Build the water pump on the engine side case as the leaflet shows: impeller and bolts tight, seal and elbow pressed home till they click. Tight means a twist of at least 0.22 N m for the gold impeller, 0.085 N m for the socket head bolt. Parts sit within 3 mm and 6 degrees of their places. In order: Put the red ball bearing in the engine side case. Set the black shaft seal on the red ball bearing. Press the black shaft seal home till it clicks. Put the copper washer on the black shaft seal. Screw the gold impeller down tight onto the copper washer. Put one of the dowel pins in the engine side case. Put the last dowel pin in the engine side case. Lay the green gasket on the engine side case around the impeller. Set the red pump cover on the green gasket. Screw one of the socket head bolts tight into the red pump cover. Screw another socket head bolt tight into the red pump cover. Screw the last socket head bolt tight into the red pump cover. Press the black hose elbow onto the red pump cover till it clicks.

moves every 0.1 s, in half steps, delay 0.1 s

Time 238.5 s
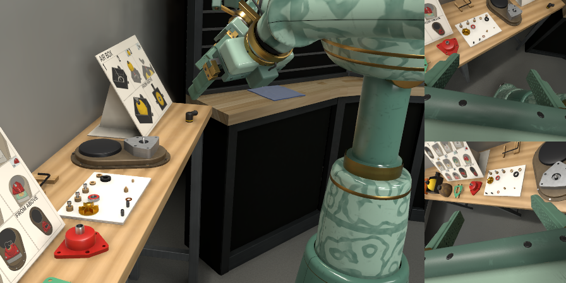C522 R495566546435562456476539589110e577497614 L505553444459565564582495557110e587505371

hold
R500502500 L500502500
R500510500e494506503 L500510500e500510500
R500520500e489514507 L500520500e500522500
R500530500e486524508 L500532500e499532497
R500540500e487532506 L500540500e498540499
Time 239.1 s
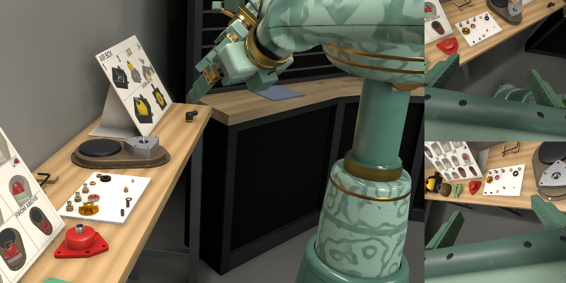C522 R495569546435562456476539589110e576500615 L505556444459565564582495557110e587509371

R500550500e489540503 L500548500e500546500
R502558501e491546499 L502556501e501550503
R502552501e493544500 L502552501e501548503
R500542500e495538501 L500544500e500544500
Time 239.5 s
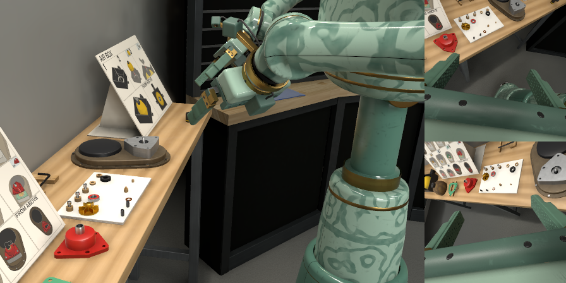C522 R495580546435562456476539589110e574509615 L505567444459565564582495557110e587519371

R501542498e495538501 L500542500e500542500
R501540498e495538501 L500540500e500540500
R500538500e496536502 L500538500e499538497
R500540500e496538502 L501540498e499540497
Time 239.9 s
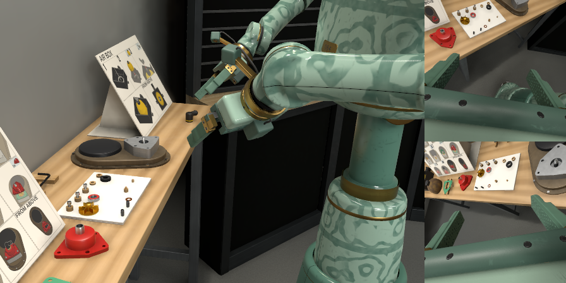C522 R495589546435562456476539589110e573517615 L504576444459565564582495557110e587527371

R500544500e495540501 L501544498e500544500
R500542500e495538501 L500542500e500544500
R500542500e495538501 L500542500e500542500
R500540500e496536502 L502540501e498540499
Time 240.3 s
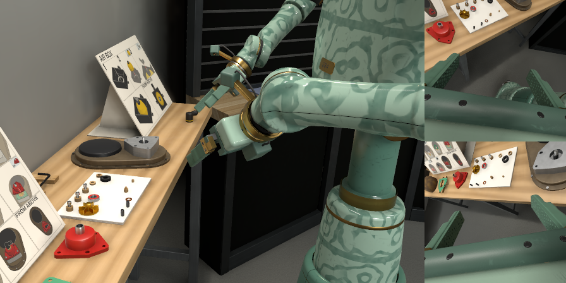C522 R495598546436562456476539589110e572526616 L504585444459565564582495557110e587536371

R502540501e496538502 L502540501e498540499
R502540501e496538502 L500540500e498542499
R500540500e495538501 L500540500e498542499
R500540500e494538503 L500540500e498542499
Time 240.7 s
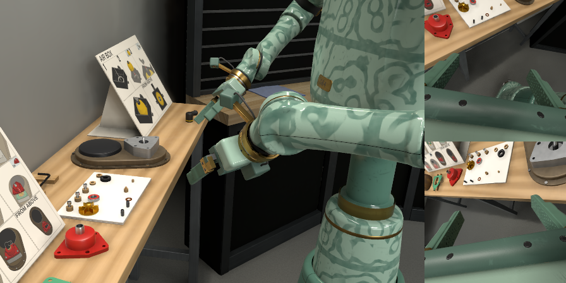C522 R495606546436562456476539589110e571534616 L505594444459565564582495557110e587545371

R500542500e495538501 L500542500e498544499
R502542501e495538501 L500542500e498544499
R500542500e495538501 L500542500e498542499
R500538500e494534503 L501538498e499540497
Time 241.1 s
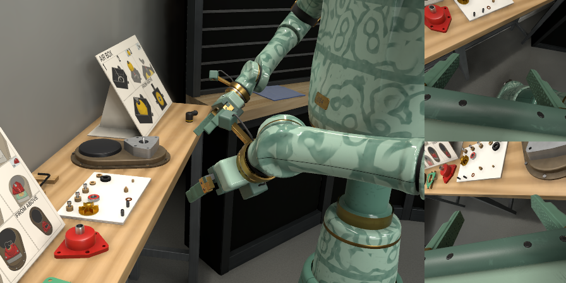C522 R495615547436562456476539589110e570542616 L504603444459565564582495557110e587554370

R500530500e490528506 L501530498e500538496
R500518500e491518507 L500518500e499528495
R501508498e494508503 L500508500
Re497500501
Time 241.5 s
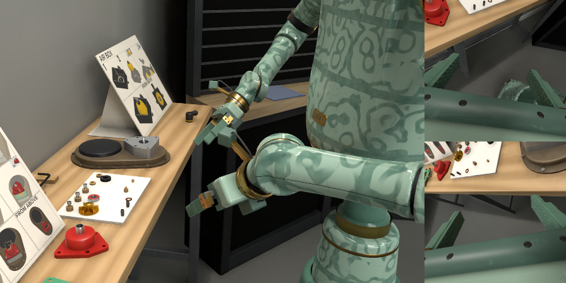C522 R495621546436562456476539589110e568546617 L504608444459565564582495557110e587559369

hold
hold
hold
hold
L501498503
